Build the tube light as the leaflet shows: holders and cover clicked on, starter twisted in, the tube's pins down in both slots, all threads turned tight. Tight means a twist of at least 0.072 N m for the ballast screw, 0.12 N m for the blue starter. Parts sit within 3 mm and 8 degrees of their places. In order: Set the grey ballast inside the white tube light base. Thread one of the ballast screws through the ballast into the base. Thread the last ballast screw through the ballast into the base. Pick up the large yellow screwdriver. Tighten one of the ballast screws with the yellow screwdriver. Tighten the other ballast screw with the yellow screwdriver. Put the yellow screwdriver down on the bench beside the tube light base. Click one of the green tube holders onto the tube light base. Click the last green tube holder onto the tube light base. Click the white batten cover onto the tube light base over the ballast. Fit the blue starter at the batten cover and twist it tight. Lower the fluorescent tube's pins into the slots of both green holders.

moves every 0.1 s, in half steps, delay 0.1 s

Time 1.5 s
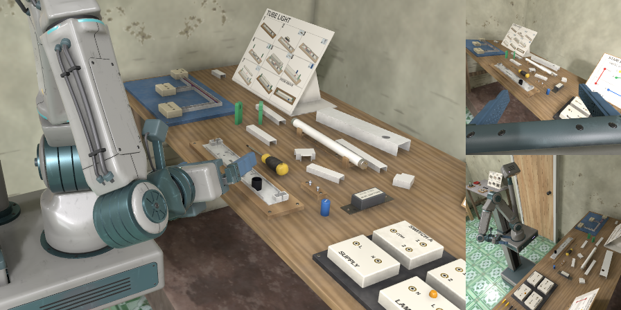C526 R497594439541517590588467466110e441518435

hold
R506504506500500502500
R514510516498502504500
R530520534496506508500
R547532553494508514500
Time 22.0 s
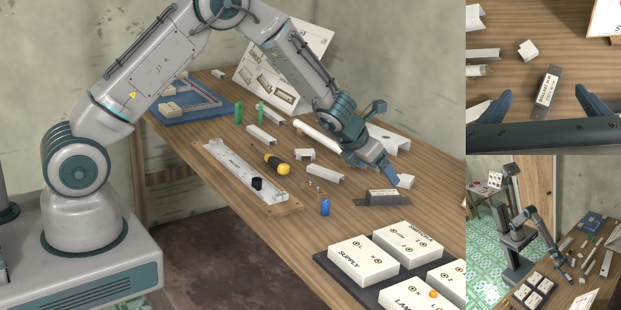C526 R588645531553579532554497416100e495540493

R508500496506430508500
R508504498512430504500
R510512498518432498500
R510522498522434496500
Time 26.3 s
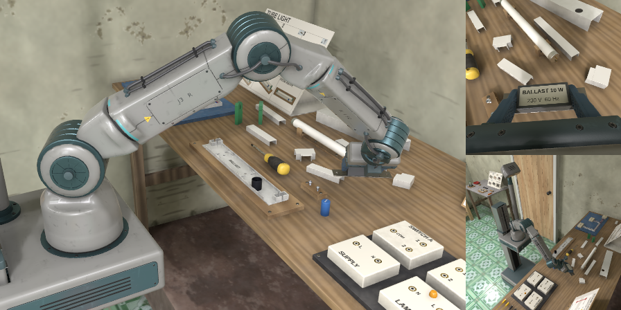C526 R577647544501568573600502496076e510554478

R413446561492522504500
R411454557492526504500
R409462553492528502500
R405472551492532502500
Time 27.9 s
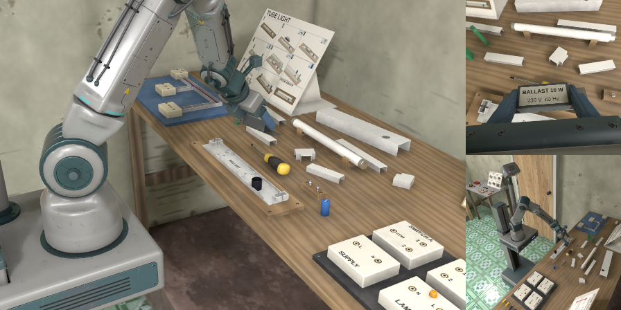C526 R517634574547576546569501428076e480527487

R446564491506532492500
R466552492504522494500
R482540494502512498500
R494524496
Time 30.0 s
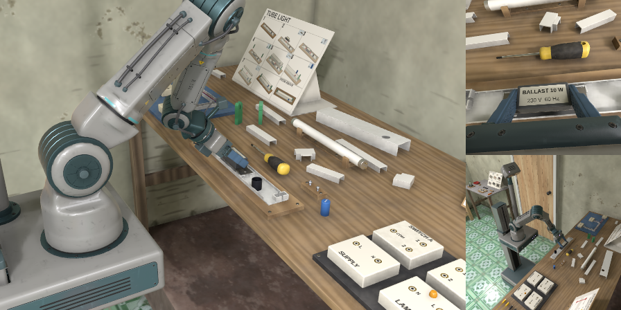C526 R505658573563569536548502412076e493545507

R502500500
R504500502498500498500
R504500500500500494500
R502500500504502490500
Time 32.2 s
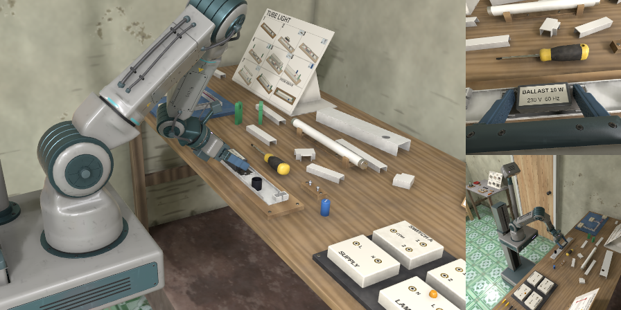C526 R505658573569562537548499412092e494549512

R500470500498498500500
R502464504486490500500
R504460508472478500500
R508456514456464501500
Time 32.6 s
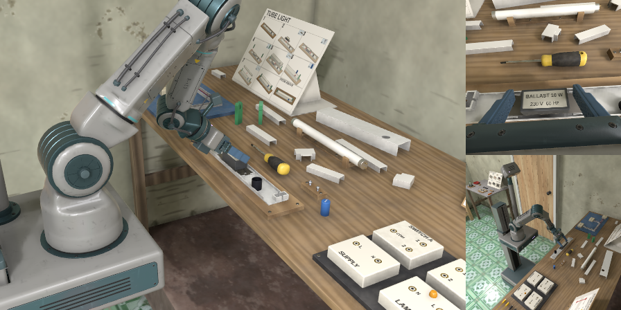C526 R505653574568564537551495414092e490543508

R510460514444452501460e428436479
R516468510446448503460e430446487
R518478504454448503460
R526484496458450504470
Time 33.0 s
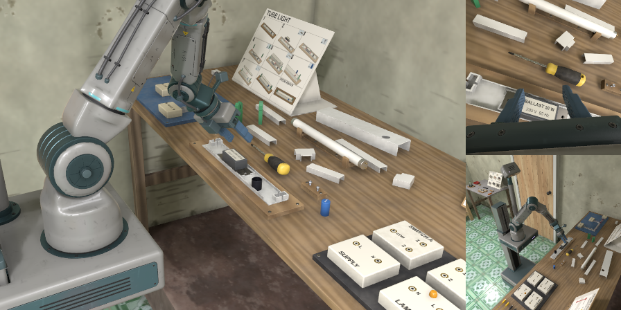C526 R507645576557577530574469441052e477531504

R534492486460450506500
R538500480462448508500e542512463
R544504475462446508500e577530447
R550506469462442508500e593544437
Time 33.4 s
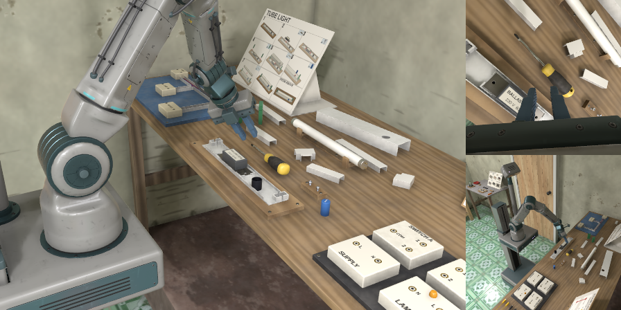C526 R514643574543587524590460482022e479530498

R552506467464436510500e587550439
R558510461466432514500
R569518453468430516500
R579528443472430516500
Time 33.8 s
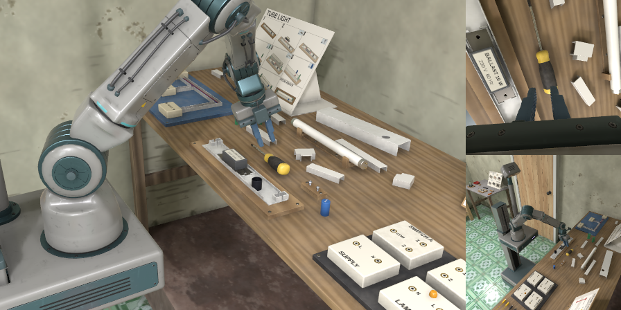C526 R525644567527595515589469534022e497540485

R583536433476432516500
R583538431480436516500
R579538433484440516500
R567532445488452516500
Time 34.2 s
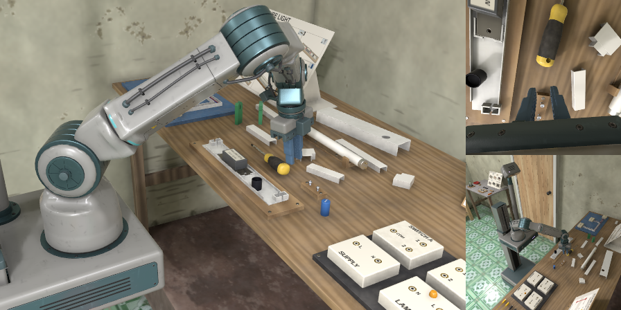C526 R542651553510599506564489576022e512556473

R544522461492466510500
R524512480496480504500
R510504492
hold
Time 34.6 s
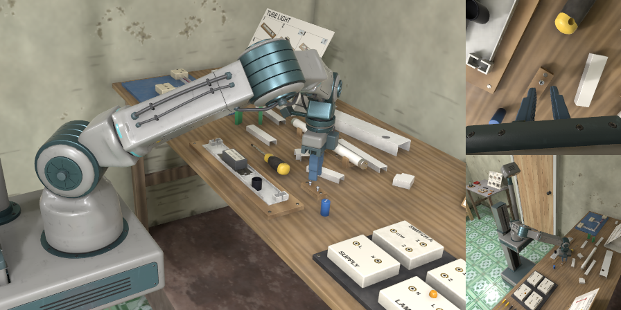C526 R553656544500600501542499591022e518567469

hold
hold
R492510502
R484518504498498502500
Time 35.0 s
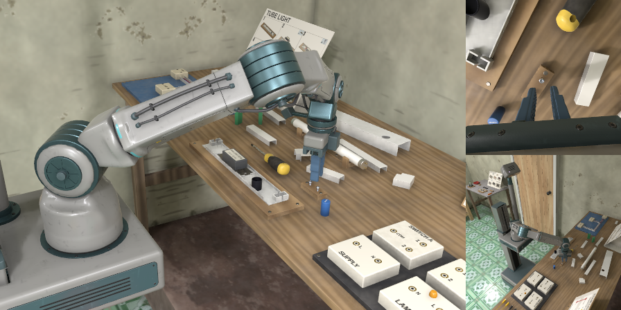C526 R553656544500600500541499591022e518567469

R482520506
R488516506
R492510502
hold
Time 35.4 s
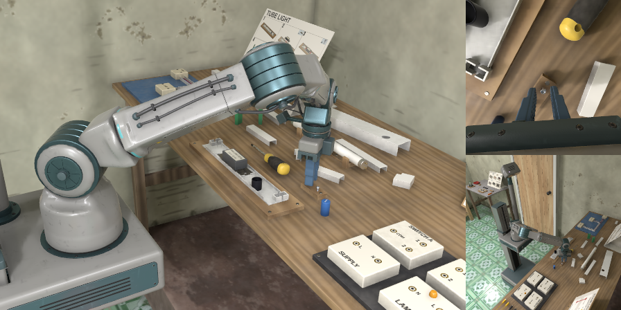C526 R550660545500600500540501591022e518568470

R500500500
R500498500500500500486
hold
R500500500
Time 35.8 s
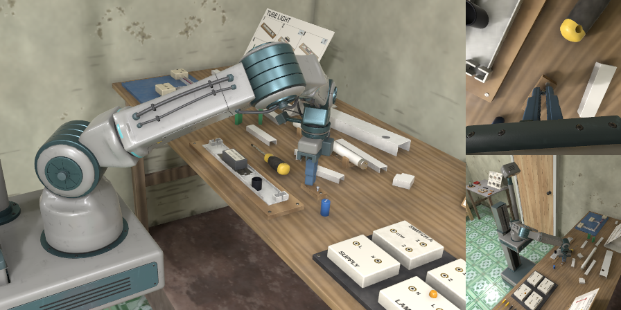C526 R550660545500600500540501592008e518568470

hold
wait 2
R500488500
R500476500
R500456500
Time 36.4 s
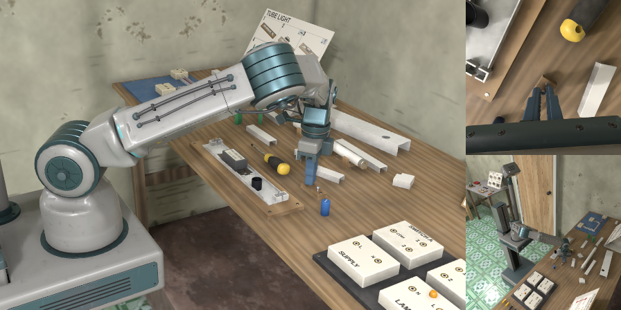C526 R550660545500600500540501592009e518568470

R500444500
R500448500
R500464500
R500484500
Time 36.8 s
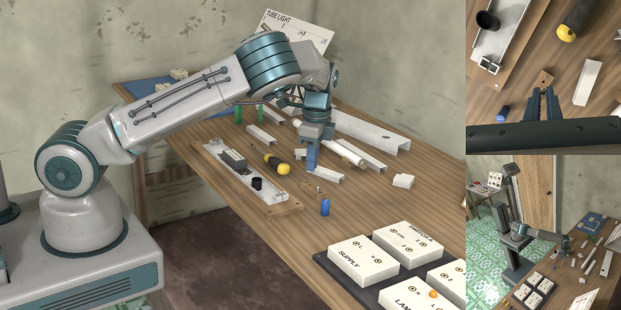C526 R550650545500600500540500592009e516563469

hold
hold
R500500506500490492500
R500498514500478480500
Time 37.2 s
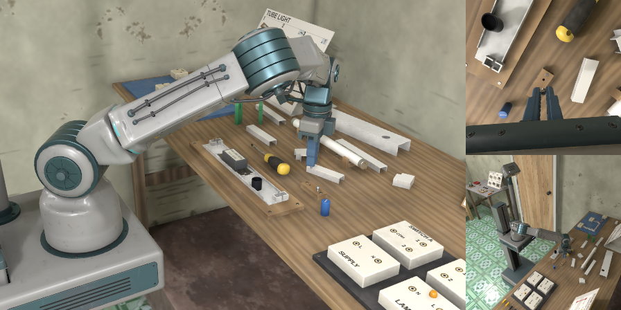C526 R550647545500600500540501591009e515562469

R496496524500462468500
R496494534500450460500
R492492542499436454500
R487488550497424450500
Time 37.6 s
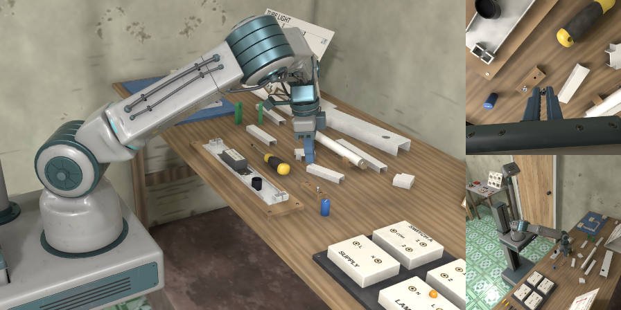C526 R549647550520598502515495599009e512556471

R481486554495416450500e476468512
R477484556495412450500e482476508
R469484560493408452500e484480504
R463484560489406456500e488484502
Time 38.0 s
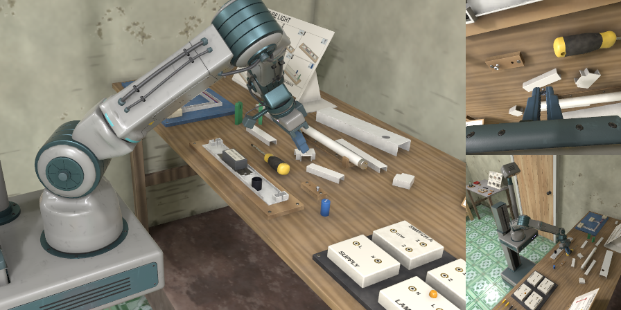C526 R546644561548585521455504589009e507549474

R457486557487404458500e492490500
R453488555485404458500e494492498
R445492551483402458500e492490502
R441496549480400460500e486484510
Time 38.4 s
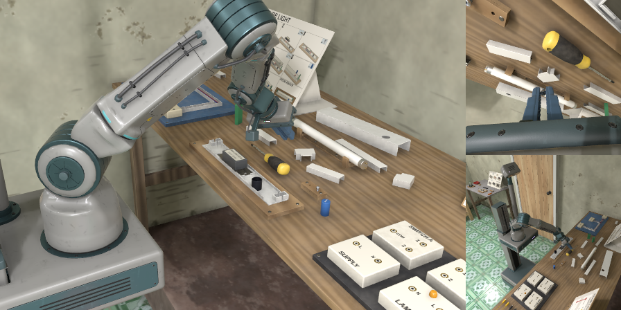C526 R537641574549573548413533537009e505547475

R437500543476398464500e474472526
R436504537474398464500e457462545
R432508533474396464500
R432512527472396466500
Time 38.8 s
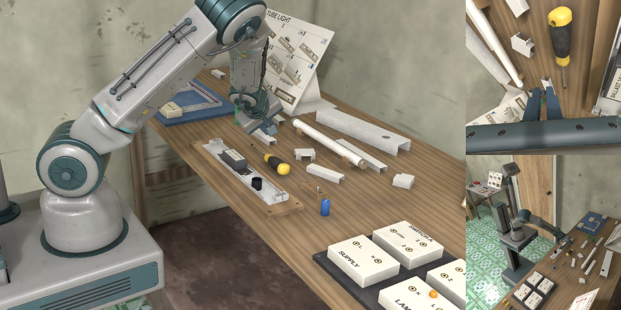C526 R524642583525572565426557464009e499541480

R434514517468396468500e435470585
R438516509466398468500e445484577
R442520501464398468500e455498571
R446522497462398468500e473508562
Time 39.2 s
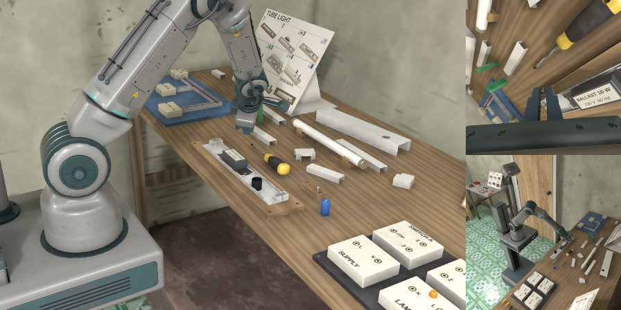C526 R509645587497584555490554416009e486535497

R452522493460400466500e485516554
R460520490458404468500e487520552
R470518490462416472500e487520548
R478512494470432476500e484514542
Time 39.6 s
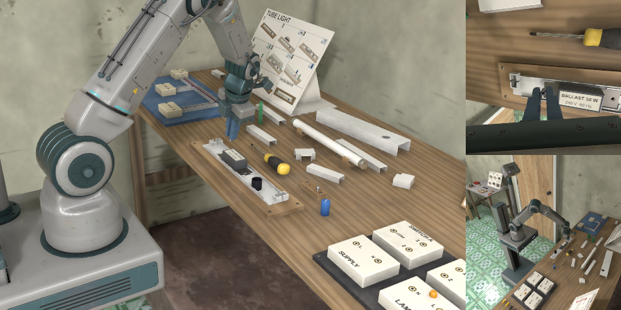C526 R499649586490597521563523426009e482537509

R486508494478452482500e484510532
R492508496484470486500e494510520
R496516498492486492500e508514510
R498524498
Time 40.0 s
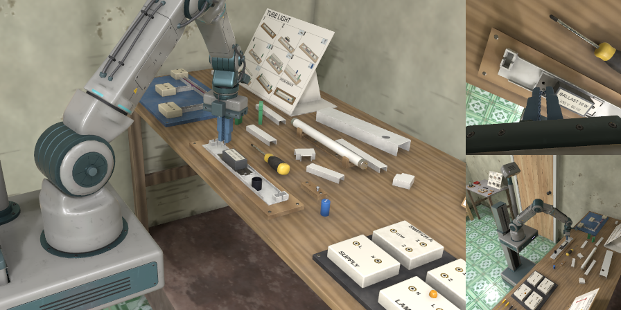C526 R496651585500600501588500453009e479540516

R500522498
R500514500
hold
R500502500
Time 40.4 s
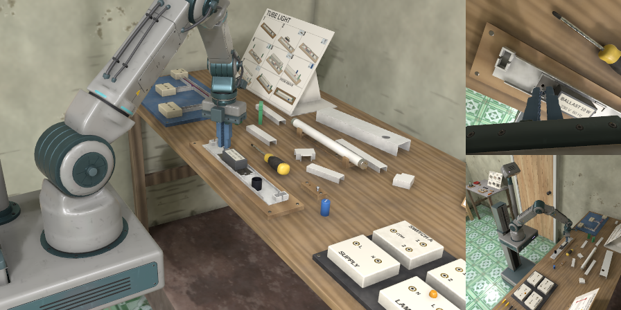C526 R496655585502600500589499455009e481542518

hold
hold
R500502500
R500504500500500502500
R500506500
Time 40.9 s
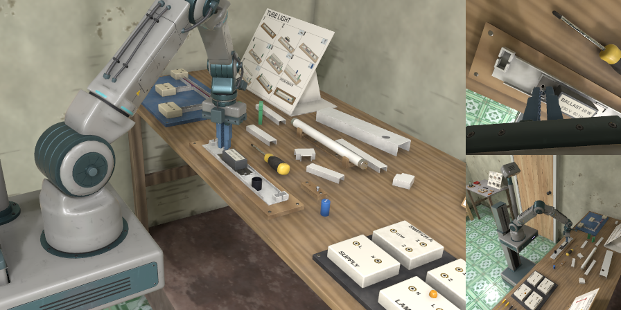C526 R496656585501600500589499455009e481543518

R500506502
R500508502
R500508500
R500510498
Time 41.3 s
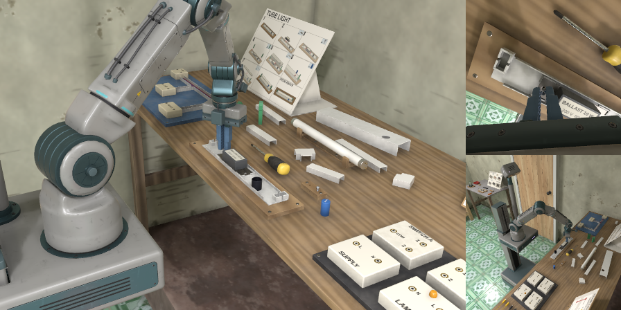C526 R496658585501600500589499455009e482544518

R498510500
R498510500
R500510500
hold
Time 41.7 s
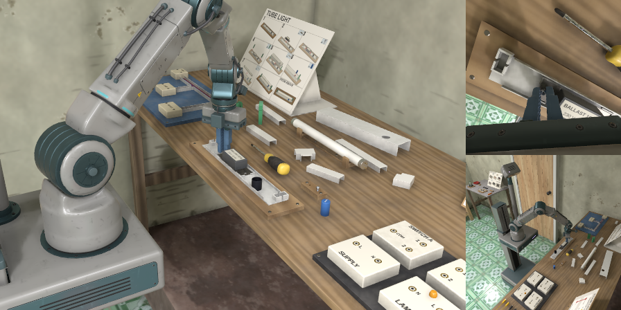C526 R496660585501600500589499455009e482545519

R500502500
R500500500
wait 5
R500500500500544500500
R500500500500588500500
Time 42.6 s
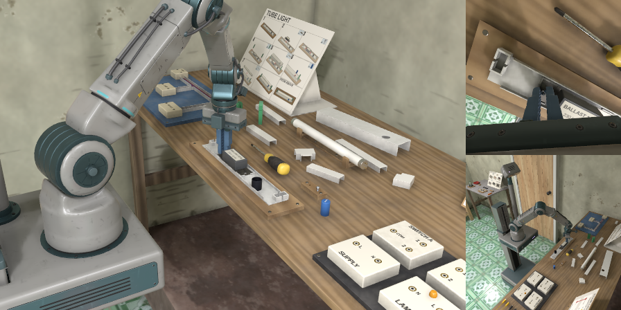C526 R496660585501600500589499455009e483545519

R500500500500606500500
R500500500500606500500
R500500500500606500500
R500500500498606500500
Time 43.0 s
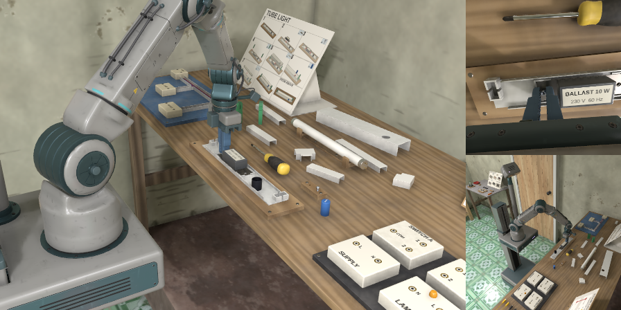C526 R496660585500600500538500407009e477543522

R500500500498606500500e462494522
R500500500500606498500
R500500500500606498500
R500500500500606500500
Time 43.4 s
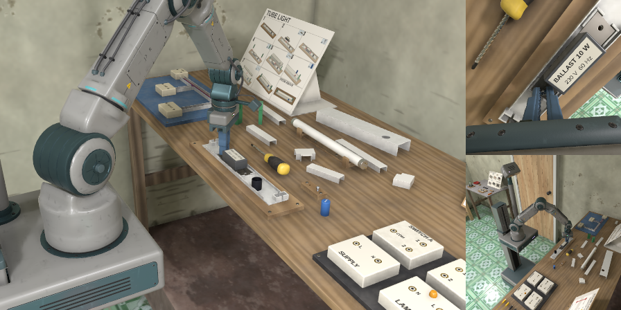C526 R496660585500600500461500408009e469542527

R500500500498606500500
R500500502498606500500
R500500502500606500500
R500502502500606498500e462504522
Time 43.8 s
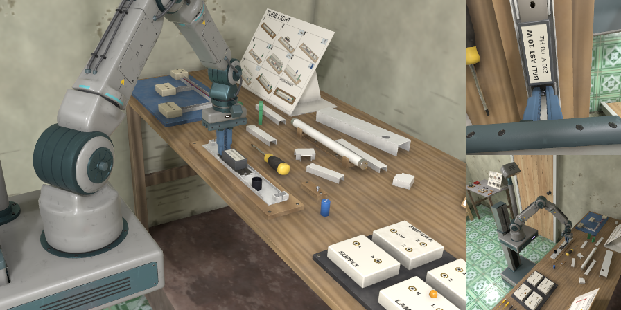C526 R496660585500600500407500463009e463542531

R500502500500606498500
R500502500500606500500
R500502500500606500500
R500502500500608500500
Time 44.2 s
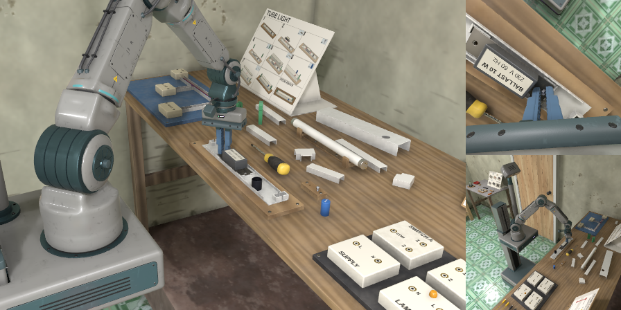C526 R496660585500600500409500540009e455543535

R500502500500608500500e462512522
R500502502500606500500
R500502502500606500500
R500502502500606500500
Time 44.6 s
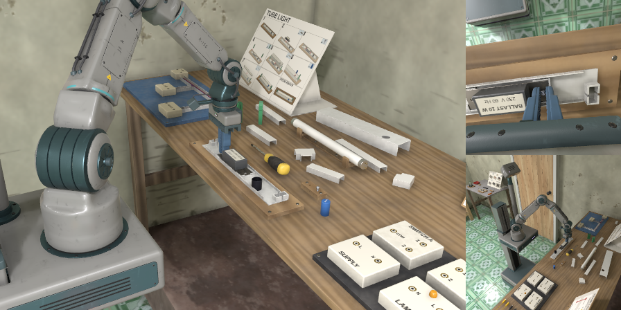C526 R496660585500600500465500594009e448545539

R500502502500606498500
R500502502500606498500
R500502502500606500500e464522520
R500502502500606500500
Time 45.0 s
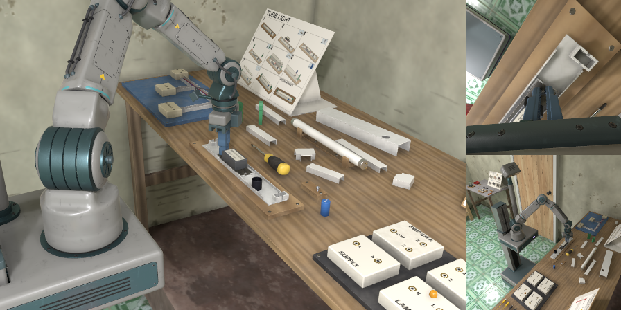C526 R496660585500600500542500591009e441548543

R500502502500606498500
R500502502500606498500
R500502502502606500500
R500502502502606500500e470526518
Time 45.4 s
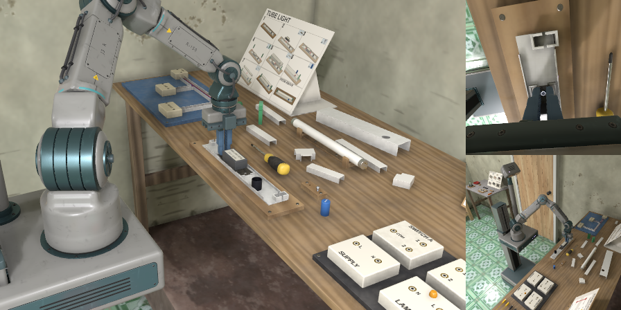C526 R496660585500600499594500534009e434553547

R502502502500606500500
R500502502500600498500
R500502502500564498500
hold
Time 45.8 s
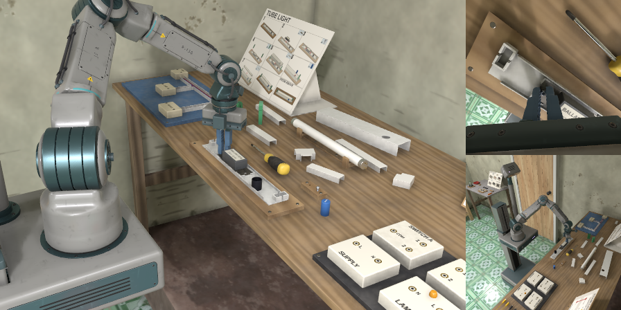C526 R496660585500600500591500458009e428559550

hold
hold
R500500500500500500500
hold
hold
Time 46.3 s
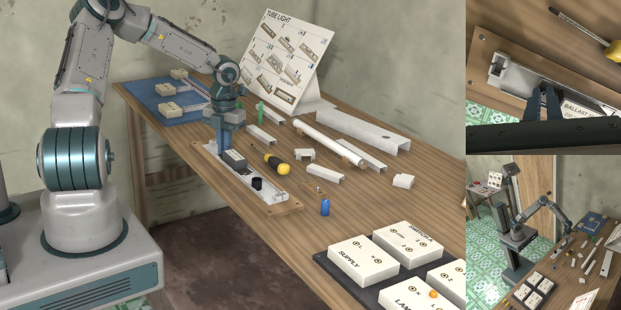C526 R496660585501600500586499448009e427559551

hold
R500500500500500500500
hold
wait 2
R500500500500498500506
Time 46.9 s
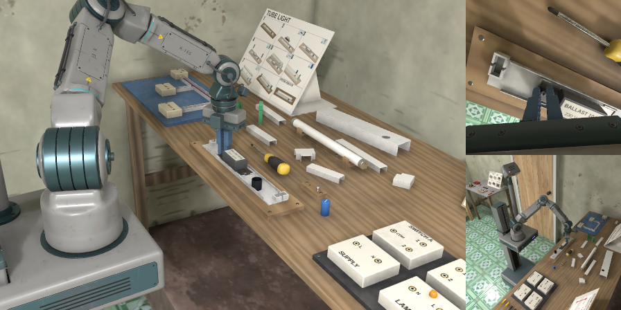C526 R496660585501600500585499448009e427559551

R500500500500490502500
R500498498500454502500
R500496498502416500500
R500492498502398500500
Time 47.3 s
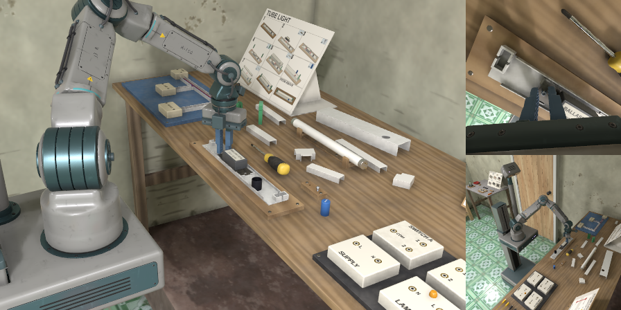C526 R496660585500600500595500469015e428558550

R500492500500394500500
R502494500500392500500e526478484
R502496500500392500500
R498498500500394500500
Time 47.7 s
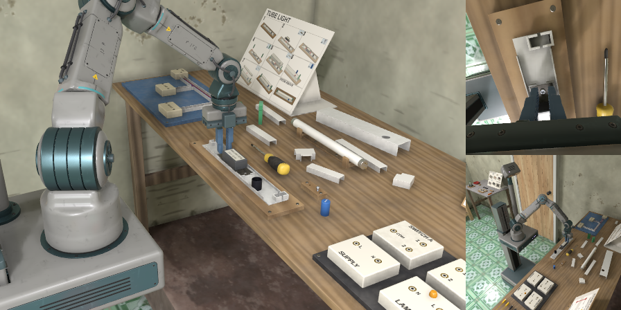C526 R496659585500600500589500546015e434552546

R500500500500394500500
R500500498500394502500
R500500498500394502500
R500498500500394500500
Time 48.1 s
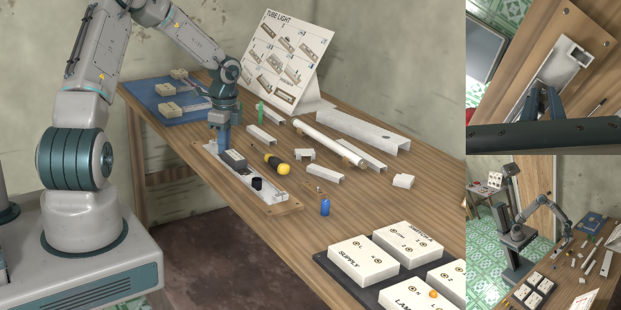C526 R496659585500600500530500595015e441547542

R500500500500394500500
R500500500500394500500e528490484
R502500498500394500500
R500500500500394500500
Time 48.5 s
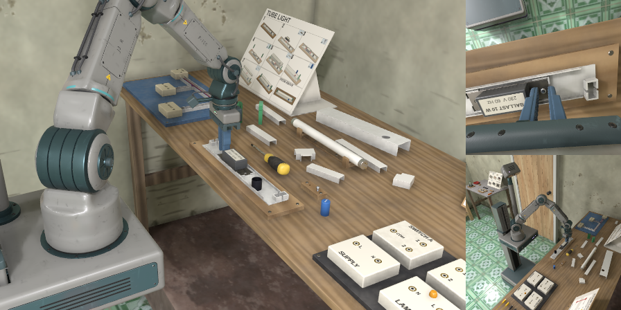C526 R496659585500600500453500588015e448544538

R500498500500394500500
R500500500500392500500
R500500498500392502500
R500500500500394502500e530496484
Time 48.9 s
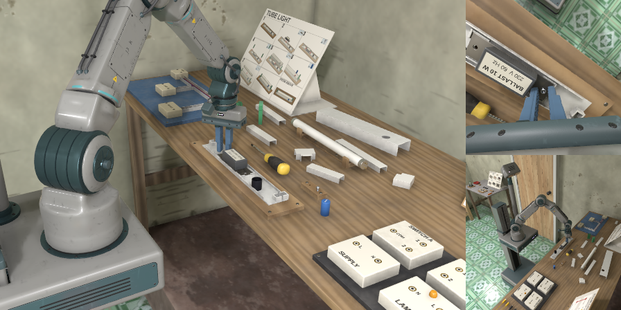C526 R496659585500600500404500528015e455542533

R500500500500394500500
R498500500500394500500
R500500498500394500500
R502500498502394500500
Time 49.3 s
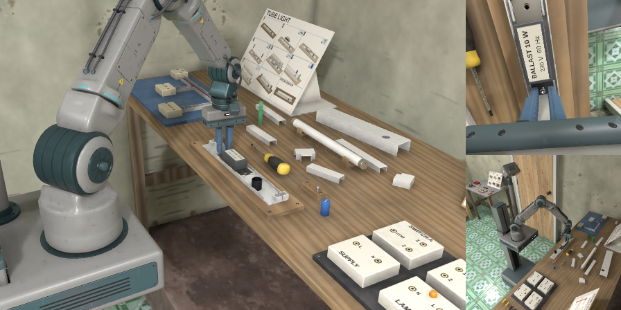C526 R496659585500600500413500451015e462541530

R500500500502394500500
R500500500500394500500
R500502500500394500500e530506486
R500504500500394502500
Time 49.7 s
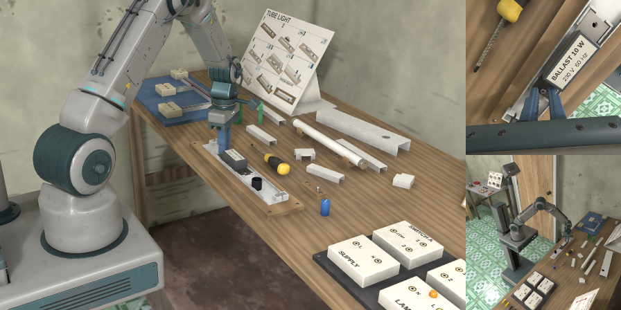C526 R496659585501600500474500403015e470541526

R500502500500394502500
R502502500500394500500
R500504498502394500500
R498504498502394500500
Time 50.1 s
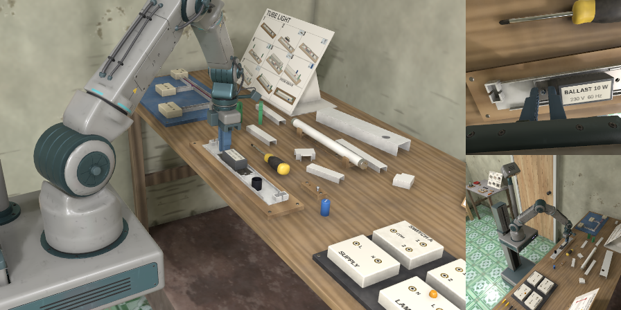C526 R496660585500600500550500414015e477543522

R500504500500400500500e528510486
R500502500500438500500
R500502500500478500500
hold
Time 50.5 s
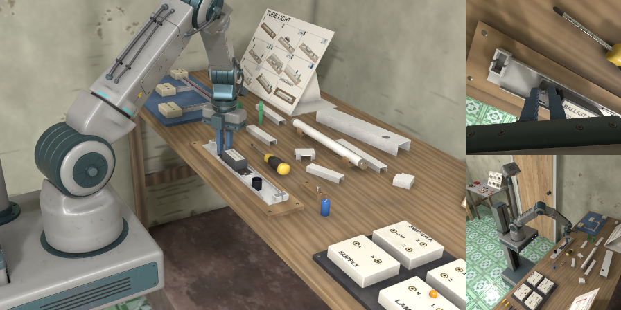C526 R496660585501600500589500455015e483545519

R500500500500500500493
hold
R500498500500508500500
R500500500500544500500
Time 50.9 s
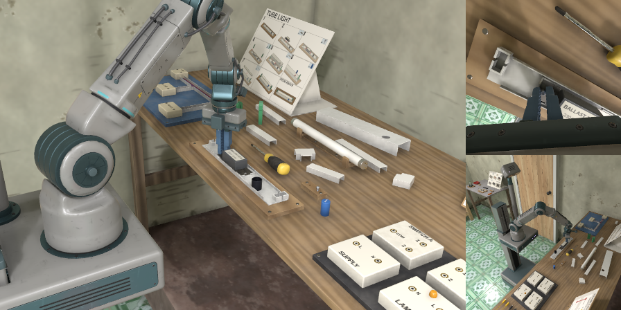C526 R496660585501600500589500455009e483545519

R500500500500584500500
R500500500500604500500
R500500500500606500500
R502500500500606500500e462490522
